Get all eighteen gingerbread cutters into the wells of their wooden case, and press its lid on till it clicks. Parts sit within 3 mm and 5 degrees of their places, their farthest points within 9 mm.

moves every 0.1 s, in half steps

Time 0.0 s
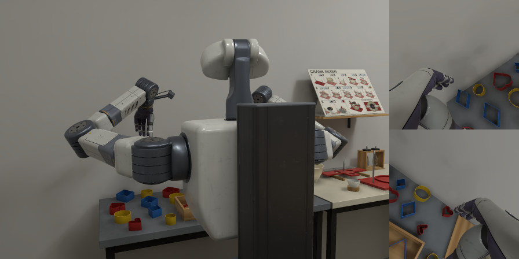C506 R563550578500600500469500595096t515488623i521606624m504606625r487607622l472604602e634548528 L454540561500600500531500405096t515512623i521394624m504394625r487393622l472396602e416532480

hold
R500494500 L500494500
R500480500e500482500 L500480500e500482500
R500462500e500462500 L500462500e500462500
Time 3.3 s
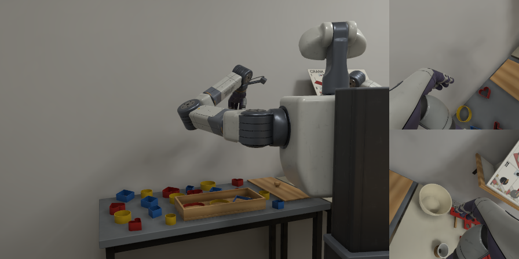C506 R668536590500600500493500600096t515488623i521606624m504606625r487607622l472604602e724534523 L558526600500600500507500400096t515512623i521394624m504394625r487393622l472396602e502518531

hold
hold
hold
hold
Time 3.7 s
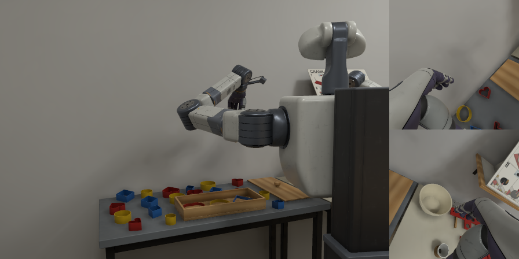C506 R668536590500600500493500600096t515488623i521606624m504606625r487607622l472604602e724534523 L558526600500600500507500400096t515512623i521394624m504394625r487393622l472396602e502518531

hold
hold
Lr500502501
Li501500500m501500500r500525500l501510505
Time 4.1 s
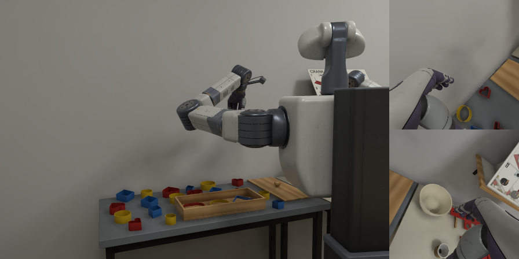C506 R668536590500600500493500600096t515488623i521606624m504606625r487607622l472604602e724534523 L558526600500600500507500400096t515512623i521394624m504394625r488393622l472396602e502518531

Li502500500m502500500r501555484l504540505
Li502500500r502559458l507562483
Lr502537446l506551456
Lr501512463l503523457
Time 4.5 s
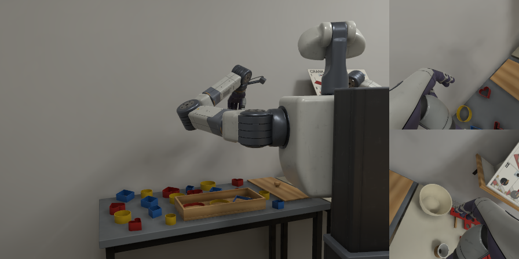C506 R668536590500600500493500600096t515488623i521606624m504606625r487607622l472604602e724534523 L558526600500600500507500400096t515512623i523394624m506394625r489459582l478459586e502518531

Lr501501485l500502474
Lr500500496l500500494
Lr500500498l501500498 E503500
Lr500500499l501500498 E521498
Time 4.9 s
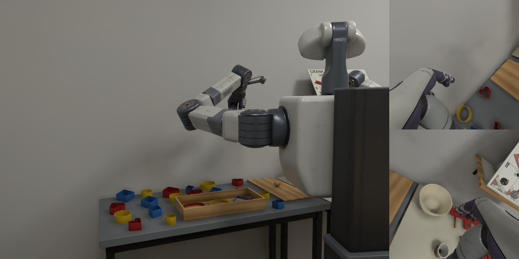C506 R668536590500600500493500600096t515488623i521606624m504606625r487607622l472604602e724534523 L558526600500600500507500400096t515512623i523394624m506394625r490460567l479462562e502518531

E551494
E585490
E611487
E622485
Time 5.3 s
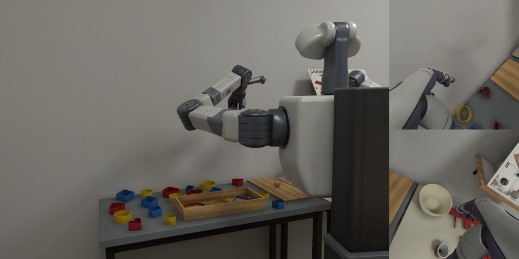C506 R668536590500600500493500600096t515488623i521606624m504606625r487607622l472604602e724534523 L558526600500600500507500400096t515512623i523394624m506394625r490460566l479461560e502518531

E613486
E587489
hold
hold
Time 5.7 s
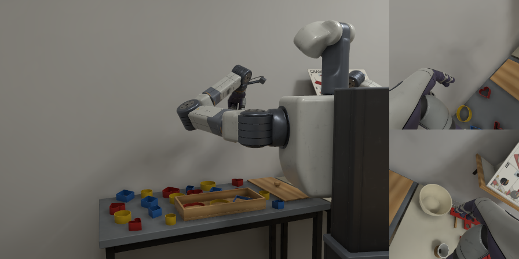C506 R668536590500600500493500600096t515488623i521606624m504606625r487607622l472604602e724534523 L558526600500600500507500400096t515512623i523394624m506394625r490460566l479461560e502518531

hold
hold
hold
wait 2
L503506495500502500500t500491501i501512501m500509500
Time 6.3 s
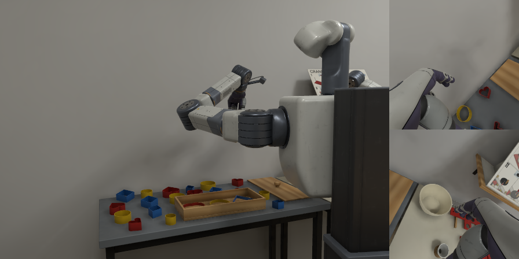C506 R668536590500600500493500600096t515488623i521606624m504606625r487607622l472604602e724534523 L558526600500600500507500400096t515512623i523394624m506394625r490460566l479461560e502518531

L508518488500506500500t500488501i501515501m500512500
L518542474500514500500t500487501i500513500m500512500
L527564461500522500500t500488500i500511500m500512500
L534584448500530500500t500487500i500512500m500512500
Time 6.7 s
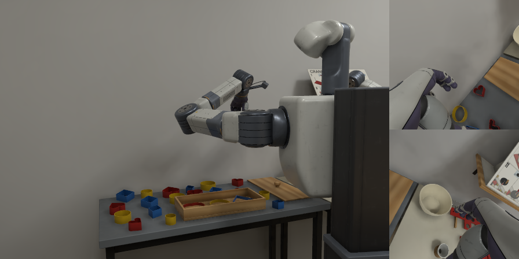C506 R668536590500600500493500600096t515488623i521606624m504606625r487607622l472604602e724534523 L561533596500600500498500400072t515497624i524412625m506408625r490460566l479461560e499523530

L540592442500532500500t500488500i500505500m500512500
L541596441498532499500t500495500i500505500m500505500
L541596441498534499500t500497500m500504500e478552475
L542598439498534499500i500502500m500501500e475548473
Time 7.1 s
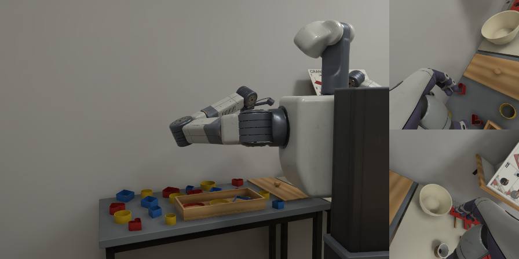C506 R668536590500600500493500600096t515488623i521606624m504606625r487607622l472604602e724534523 L569552584500600500475500403053t515487624i524420625m506419625r490460566l479461560e494534525

L539594440500534500500t500494499i500504499m500504499r500500498l500500498
L540596438500534500500t500499500i500502500m500501500r500500499l500500499
L541594441500534500500i500499500r500500501
L542598439498534499500r500500501l500500501
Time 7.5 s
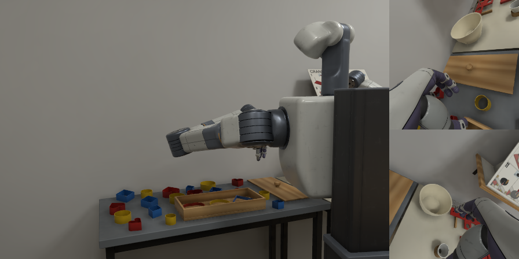C506 R668536590500600500493500600096t515488623i521606624m504606625r487607622l472604602e724534524 L578572572499600500453500412048t515485624i524422625m506421625r490460565l479461559e491544520

L541596441498532499500i500499500
L541596441500532500500
L541594441500532500500
L539588444500530500500
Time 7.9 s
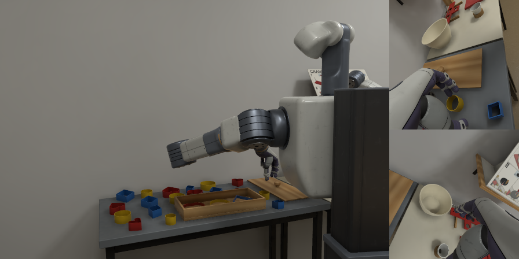C506 R668536590500600500493500600096t515488623i521606624m504606625r487607622l472604602e724534524 L586591560499600500435500424050t515485624i524421625m506421625r490460566l479461560e492554516

L534578451500528500500
L524554465501520498500e504518491
L514530480498512499500e502508494
L505512493e499502497
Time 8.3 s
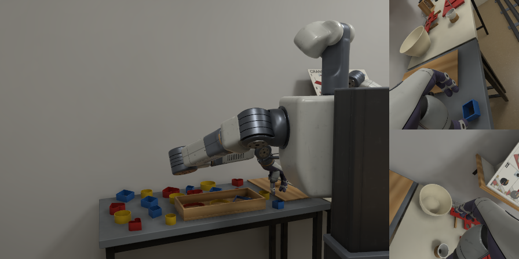C506 R668536590500600500493500600096t515488623i521606624m504606625r487607622l472604602e724534523 L591602552500600500424500435050t515485624i524421625m506421625r490460566l479461560e493559514

hold
hold
hold
hold
L498514499t500495500i500505500m500505500
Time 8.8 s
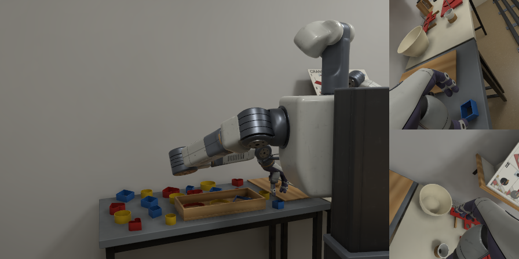C506 R668536590500600500493500600096t515488623i521606624m504606625r487607622l472604602e724534523 L591603552500600499424499435050t515485624i524421625m506421625r490460566l479461560e493560514

L498530499
L497544498t500495500i500505500m500505500
L498544499t500496500i500505500m501505500
L500536500t500496500i500505500m501505500
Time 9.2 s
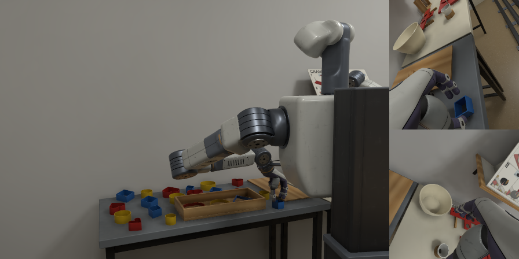C506 R668536590500600500493500600096t515488623i521606624m504606625r487607622l472604602e724534523 L591610552500600499424499435038t515480624i524427625m506427625r490460566l479461560e493563512

L500524500t500496500i500505500m500505500
L500512500t500496500i500505500m500505500
L500506500t500496500i500505500m500505500
Lt500495500i500505500m500505500
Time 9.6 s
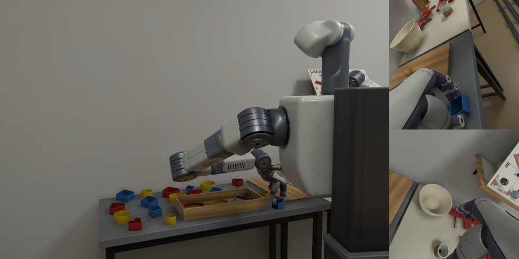C506 R668536590500600500493500600096t515488623i521606624m504606625r487607622l472604602e724534523 L591614552500600499424499435028t515476625i524433625m507433625r490460566l479461560e493564511

Lt500499500i500501500m500501500
Lt500494499i499501500m500502499r500500499l500499499
Lt500490498i499503499m500504498r500500497l501500497
Ll501500497
L500494500t501490498i500506499m499505499r500500497l501499497
L500480500r500500497l501499497
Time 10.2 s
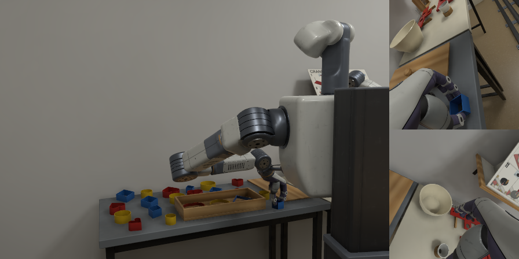C506 R668536590500600500493500600096t515488623i521606624m504606625r487607622l472604602e724534523 L591613552500600499424499435026t515475625i524434626m506434625r490460563l479461557e493564511

L500460500r500500497
L497440501501502498500m500505498r500500497l500500498
L485430504500512500500
L466430511500530500500r500499497l500500498
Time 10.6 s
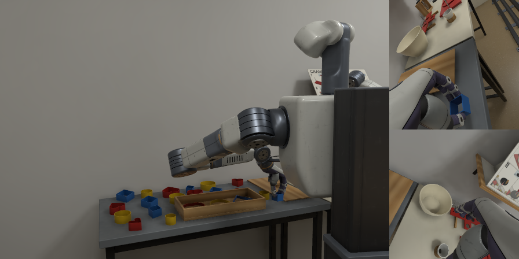C506 R668536590500600500493500600096t515488623i521606624m504606625r487607622l472604602e724534523 L590603552500600500422500437025t515475625i524435626m506435626r490460559l479460554e491559513

L445448516500548500500e452422491
L426470522500560500500
L415492524500568500500r499499499l500499499
L414502526500572500500
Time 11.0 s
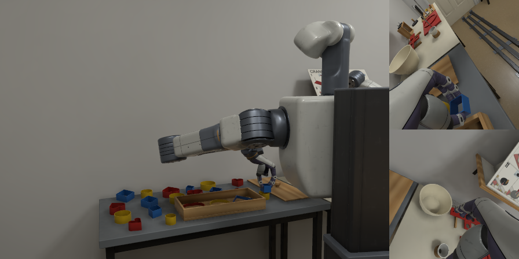C506 R668536590500600500493500600096t515488623i521606624m504606625r487607622l472604602e724534523 L577596556499600500404499471025t515475625i524435626m506435625r490459557l479460552e483547510

L411508526500574500500
L415510524498572499500r500499499l500499499
L422512521498568499500
L445508516501550498500
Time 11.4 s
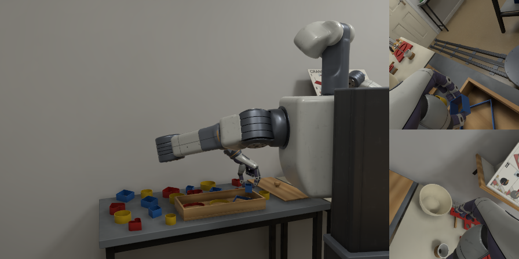C506 R668536590500600500493500600096t515488623i521606624m504606625r487607622l472604602e724534523 L560597561500600500402500519025t515475625i524435626m506435625r490458556l478458551e482546509

L470508508500530500500
L489504502
hold
hold
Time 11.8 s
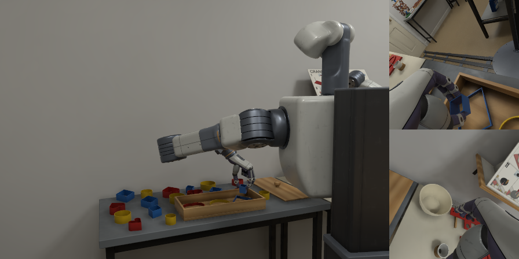C506 R668536590500600500493500600096t515488623i521606624m504606625r487607622l472604602e724534523 L556598561500600500405500532025t515475625i524435626m506435625r490458556l478458551e483547510

L499510502
L498520503
L499532502
L500536500
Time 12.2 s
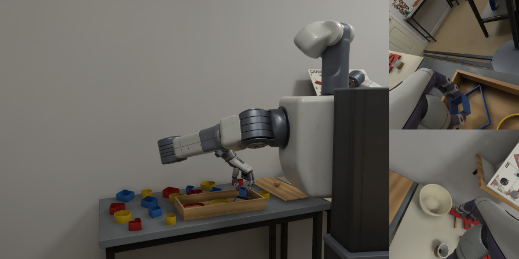C506 R668536590500600500493500600096t515488623i521606624m504606625r487607622l472604602e724534523 L555603562500600500405500532025t515475625i524435626m506435625r490458556l478458551e484548510

L500538500
L500534500
L500528500e503504499
L501522498
